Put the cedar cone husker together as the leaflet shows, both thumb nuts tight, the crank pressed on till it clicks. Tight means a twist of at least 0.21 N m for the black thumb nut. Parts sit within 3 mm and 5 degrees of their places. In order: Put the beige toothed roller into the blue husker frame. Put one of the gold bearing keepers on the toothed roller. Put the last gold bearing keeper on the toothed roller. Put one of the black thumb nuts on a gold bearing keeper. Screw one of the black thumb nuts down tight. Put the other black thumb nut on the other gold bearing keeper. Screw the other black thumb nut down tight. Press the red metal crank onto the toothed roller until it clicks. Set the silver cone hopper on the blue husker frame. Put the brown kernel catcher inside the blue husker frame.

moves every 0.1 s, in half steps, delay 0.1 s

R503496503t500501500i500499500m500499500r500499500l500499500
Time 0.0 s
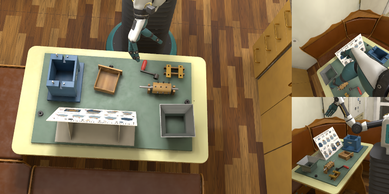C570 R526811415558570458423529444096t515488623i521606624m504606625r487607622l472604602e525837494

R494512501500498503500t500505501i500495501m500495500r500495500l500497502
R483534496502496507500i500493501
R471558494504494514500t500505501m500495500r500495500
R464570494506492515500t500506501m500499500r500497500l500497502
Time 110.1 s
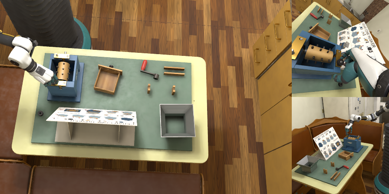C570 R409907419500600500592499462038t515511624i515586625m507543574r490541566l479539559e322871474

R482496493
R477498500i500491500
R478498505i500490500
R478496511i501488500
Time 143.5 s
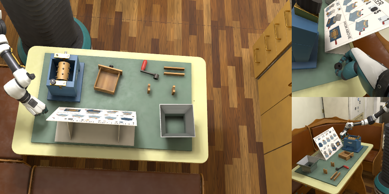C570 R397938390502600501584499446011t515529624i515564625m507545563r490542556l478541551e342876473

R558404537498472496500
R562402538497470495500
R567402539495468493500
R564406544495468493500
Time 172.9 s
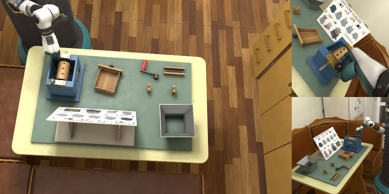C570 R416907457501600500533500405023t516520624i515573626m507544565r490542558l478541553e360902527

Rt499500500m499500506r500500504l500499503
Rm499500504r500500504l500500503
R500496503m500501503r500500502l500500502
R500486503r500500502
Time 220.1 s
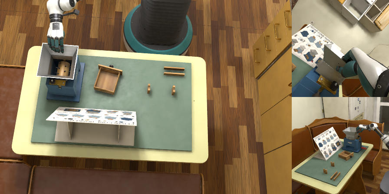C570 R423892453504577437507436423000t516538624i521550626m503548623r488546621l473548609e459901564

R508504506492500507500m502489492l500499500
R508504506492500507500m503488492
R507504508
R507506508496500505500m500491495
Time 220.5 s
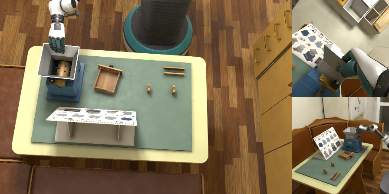C570 R424895454501575434510434426000t516538624i521550626m504548623r488546621l473547609e458903567

R506504505
R505502504
R503500503m501490494
hold
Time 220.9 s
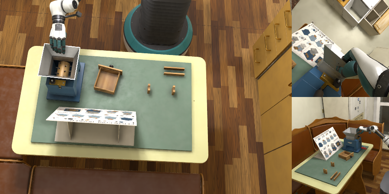C570 R424896454500574433511434426000t516538624i521550626m504549623r488546621l473547609e457904569

Rm500491495
Rm499494496l501499499
Rm500491494
R503498503500500500500t501536481i497478489m502490494r501497498
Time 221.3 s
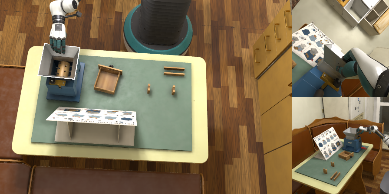C570 R424897454500574433511434426000t516539624i521550626m503549623r488546621l473547608e457904569

Rt499513495i499492497m500497498r500499499l500500501
Rt500499500i500501500m499501500r500501500l500501501
Rt500497500i500503500m498503500r500503500l499502500
Rt500495500i500506501m499505500r500505500l499505500
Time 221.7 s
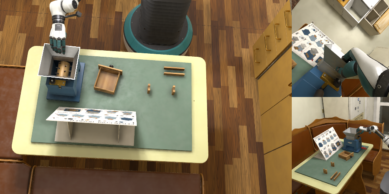C570 R424897454500575433510434426000t516537624i522552626m503550623r488548622l473548609e457904569

Rt499488500i500516500m499513501r500516500l499515500
Rt499492501i500514499m500513502r500513500
R503494503t499497501i500507499r500510500
Rt500501500i500500499m501503501r500505500l500507500
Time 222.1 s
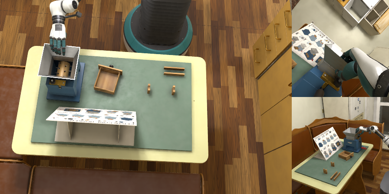C570 R424897454500574433510434426023t515527624i521566626m502563625r488562621l472562609e457904569

hold
R502494504m501500500
R502482510
R505468517
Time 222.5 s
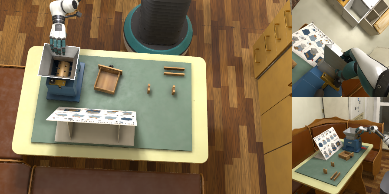C570 R424896455500574433510434426021t515529624i521565625m504565625r488566621l472567609e457904570

R505460522
R504458524
R505460522
R505464519
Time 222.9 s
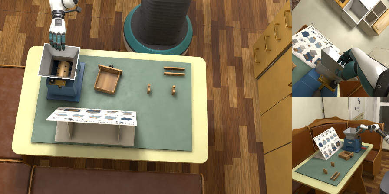C570 R424890458500574433510434426021t515529624i521565625m504565625r488566621l472567609e455902573

R504476514
R502488507
hold
hold
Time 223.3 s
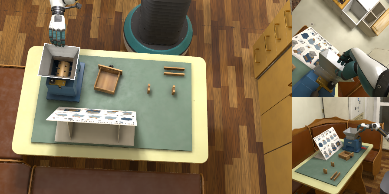C570 R424886460500574433510434426021t515529624i521565625m504565625r488566621l472567609e453900575

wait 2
Rt500496501i500506502m500503501r500499500
Rt499484502i501519503m500513502r500488493l502495498
Rt500470501i502530501m501527502r501478476l506479487
Rt500466498i502529498m502534500r502477457l507471468
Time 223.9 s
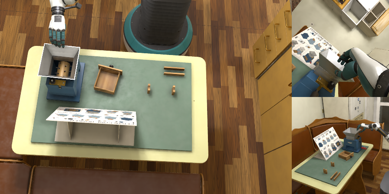C570 R424886460500574433510434426034t515523625i522574627m504570626r488562619l473566609e453900575

Rt501475497i501521496m502527498r501487458l504481459
Rt500488497r500499476l500495470
Rr500500492l500501484
Rr501500498
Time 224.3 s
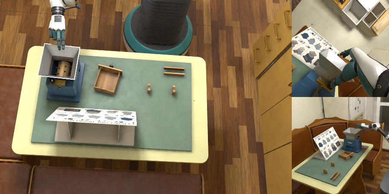C570 R424886460500574433510434426096t515489623i523604625m506605626r489540570l478539564e453900575

Rt500499500r501500498l501500498
R507492503t500512502i500493501m500493500r500501497l500500499
R529478508507498498500t500517502i500488501m500488500r500501497l500500499
R555466511515498494500i500491500m500489500
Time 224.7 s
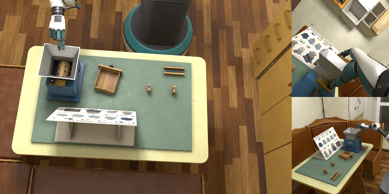C570 R425886460500574433510434426096t515491624i523601626m506604625r490540568l479539561e453900575

R579462510518500491500t500509499i500496498m500488500
R595470507517502488500t500509500i500494499m500488500
R602490501517502488500t500513500i500490500m500488500
R605510495516504487500t500512500i500489500m500488500
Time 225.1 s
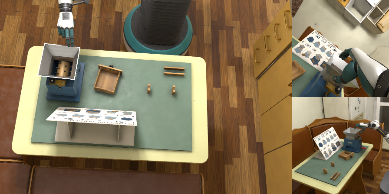C570 R439881462505581442507441419065t515508624i523590626m506587626r490540566l479539560e455901572

R603534488517504485500t500509500i500489500m500488500
R595552484517506485500t500503500i500489500m500495500
R588568487517508485500t500502500i500495500m500495500
R577580491518510484500t500500499m500499500
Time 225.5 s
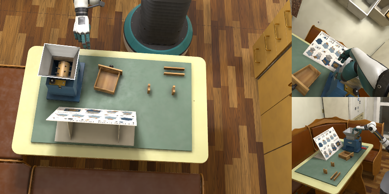C570 R459887460511586451499451413039t515520625i523575626m506574626r490540566l479539560e464910564

R556590494519512482500t501511498i500495499m500493498r500500499l500500499
R541598497519514482500t500501500i500498500m500499500r499500500l501500500
R524604499522516482500t501510498i500493498m500494498r500500499l500500499
R513602500522516482500t499497501i501500500m500501501r500500501l500500501
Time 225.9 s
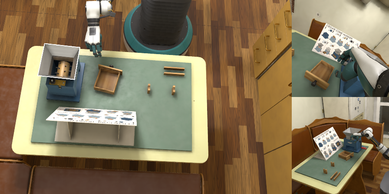C570 R471906459518590461486464408029t516526624i523570625m506569625r490540566l479539559e475922561

R507590501519518482500
R504580501518516484500i500503501
R508564496512512489500l501500500
R511550493507506495500
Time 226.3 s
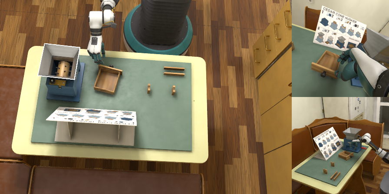C570 R473925459526592472472480406031t515524625i524570625m506570625r490540567l478539560e481929562

R509528495
R506508499500500500500
hold
hold
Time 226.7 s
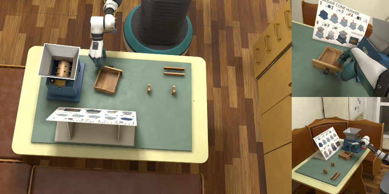C570 R474933458528593474469483407032t515523625i523570625m506570626r490540567l479539560e485931562

hold
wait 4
R499496502
hold
hold
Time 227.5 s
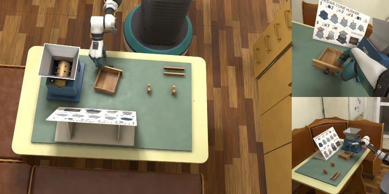C570 R474933458528592474469483407032t515523625i523570625m506570626r490540567l479539560e484931562

hold
R501512498500498500500
R501526496
R505534494500498500500
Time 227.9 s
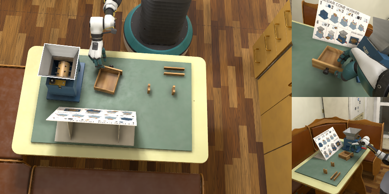C570 R474935457528593474469483406032t515523625i523570625m506570626r490540567l479539560e484931562

R508530493
R511526493
R509524495
R511522496
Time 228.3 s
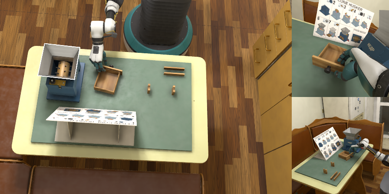C570 R475941456528592474470483406032t515523625i523570625m506570626r490540567l479539560e487933563

R508518496
R507510498
hold
hold
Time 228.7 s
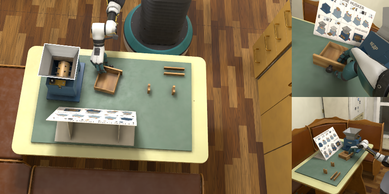C570 R476944455527593474470483406032t515523625i523570625m506570626r490540566l479539560e489934562

Rt500506500i500495500m500495500
Rr500500501
Rt500506500i500495500m500494500
Rt500505500i500495500m500494500
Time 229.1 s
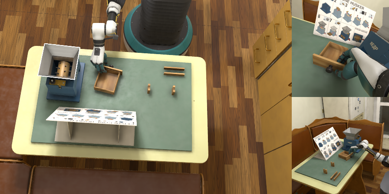C570 R476944455527593474470483406022t515528625i524566625m506565626r490540565l479539560e489934562

Rt500505500i500495500m500494500
Rt500505500i500495500m500494500
Rt500505500i500495500m500494500
Rt500500499i500494500m500499500
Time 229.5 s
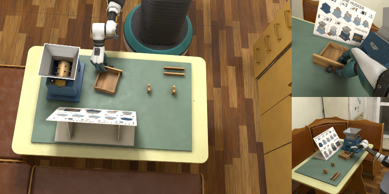C570 R476944455527593474470483406012t515533625i524560626m506559626r490540565l479539560e489934562

Rt500500499i500494500
Rt501508498i500498499m500495498
Rt501516496i499495497m500492496r500501498l500500498
Rt502522493i498492496m500489495r500500497
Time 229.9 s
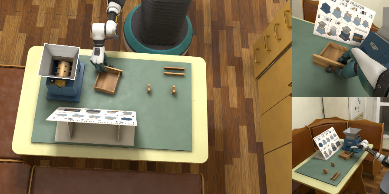C570 R476944455527593474470483406009t515534625i524558626m506558626r490540565l479539559e489934562

R504498501i498491496r500500497l501500497
R503492503r500500497
R503484503r500500497l501501497
R503474503498500499500t502517494i498493497m499491496r500500497
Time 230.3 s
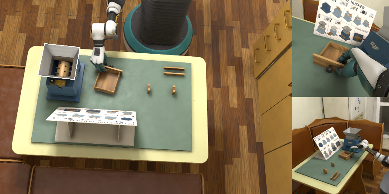C570 R476944455528593475470483406008t515535625i524558625m507557626r490540561l479539556e489934562

R502468501t502515496i498494498m499492497r500501497l500500498
R502470501l500500498
R502478501t501515495i499492497m499492496r500501498l500500498
R502486501t500517494i499490497m499491496r499501498l500501498
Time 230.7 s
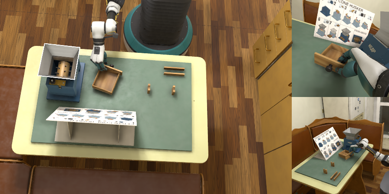C570 R476939455528592474470483406008t516535625i523559626m507557626r490541558l479540553e488933561

Rt500519493i499489496m499490495
Ri498489496r500501499l500501499
Rt500520493r500501499l500501499
R502494501
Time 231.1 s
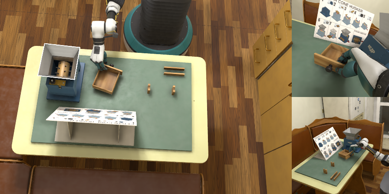C570 R476939455528592474470483406008t516535625i524559626m506557626r490542556l478541552e488933561

R501488496500510497500
R499482489501520496500
R500478484502528494500
R500476484502530494500
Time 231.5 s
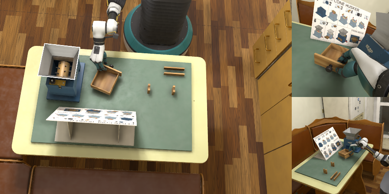C570 R476937453528592472462484409008t516535625i523559626m506557626r490543556l478541551e490933559

R498472483502534494500
R498472483502536494500
R501472483503538493500
R501474483502538494500
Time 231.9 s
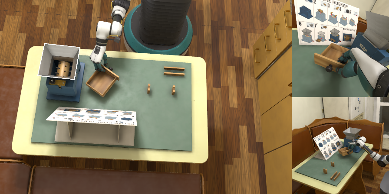C570 R475933449525591468440489421008t516535625i523559626m506557626r490543556l478541551e496931553

R503476484502538494500
R504478485503538497500
R506480487503538497500
R510482488501538498500
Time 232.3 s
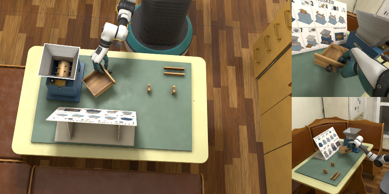C570 R475928445519591463419493442008t516535625i523559626m506557626r490543556l478541551e507927544

R513486487502540501500
R514488489500540503500
R516490490501538506500
R513492493501536506500
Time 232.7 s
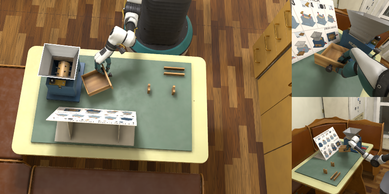C570 R477927442509591461407493463008t516535625i523559626m506557626r490543556l478541551e514924540

R511494493500538510500
R508498496500538513500
R508500496499536514500
R505500497499532514500
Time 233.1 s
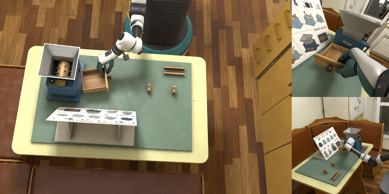C570 R478927441493592461402487488008t516535625i523559626m506557626r490543556l478541551e521920535

R501510498499526514500
R499524502498518512500
R497534503499510507500t499519493
R497534503
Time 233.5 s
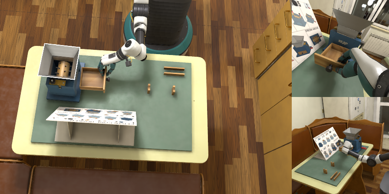C570 R477932440478590463403478505008t515535625i523559626m506557626r490543556l478541551e525917534

R499518502
R500504503
hold
hold
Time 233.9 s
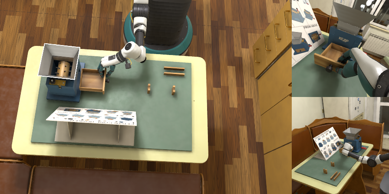C570 R477935440478590463403478505008t515535625i523559626m506557626r490543556l478541551e525918534

hold
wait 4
R499502504498500499500
R495508506498498499500
R491514508498496499500
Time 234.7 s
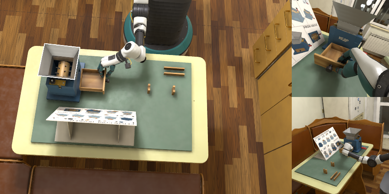C570 R476935441479590462402479505008t515535625i523558626m506557626r490543556l478541551e525918534

R491512508498496499500
R495506506
hold
hold
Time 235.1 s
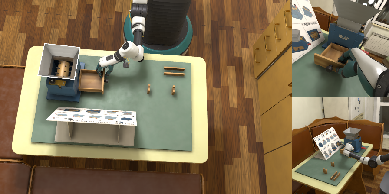C570 R475938441480590461402480503008t515535625i523558626m506557626r490543556l478541551e523921536

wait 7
R497496503
R495496503497500500500
R492496504
R493494502
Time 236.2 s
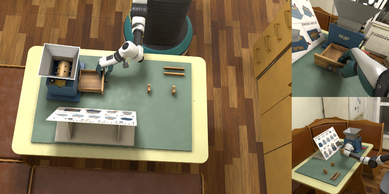C570 R474939441480590461402480503008t515535625i523558626m506557626r490543556l478541551e523921537

R492494504
R493494505
R495494509m500491496
R498494509
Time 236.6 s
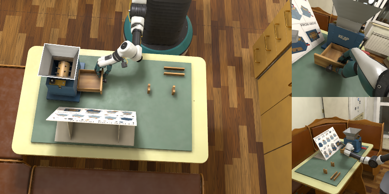C570 R472939442481590460402480503008t515535625i523558626m506557626r490543556l478541551e522921537

R497494507
R496496505
R496496502
R497496500
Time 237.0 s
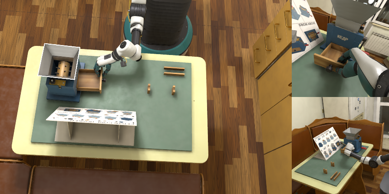C570 R471938443480590460402480503008t515535625i523558625m507557626r490543556l478541551e521922537

R496494499500504500500
R494494498
R494494495499506502500
R493496497
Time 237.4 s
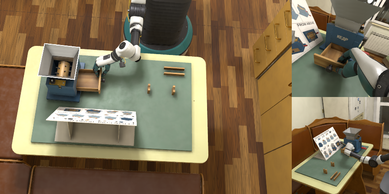C570 R470938442480590461402480505008t515535625i523558625m507557626r490543556l478541551e521921536

R494496498500504500500
R492494501
R492494501500502500500
R493496502499502502500
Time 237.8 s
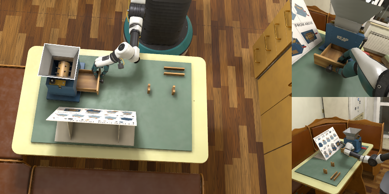C570 R468938441479590462402480507008t515535625i523558625m507557626r490543556l478541551e520919535

hold
hold
hold
hold
R489494504
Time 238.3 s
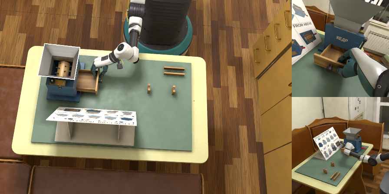C570 R467939441478590461402480508008t515535625i523558625m507557626r490543556l478541551e519918535

R476494504502502501500
R465494505
R462496505
R461494507500500500500
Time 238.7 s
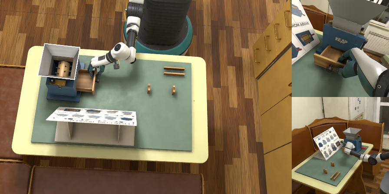C570 R462939441478590463402480509008t515535625i523558625m507557626r490543556l478541551e517917534

R462494505
R473496504
R482498506500502500500
R491498505
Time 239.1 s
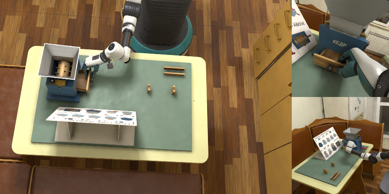C570 R455939442478590463402480509008t515535625i523558625m507557626r490543556l478541551e513916534

R492496504
hold
hold
hold
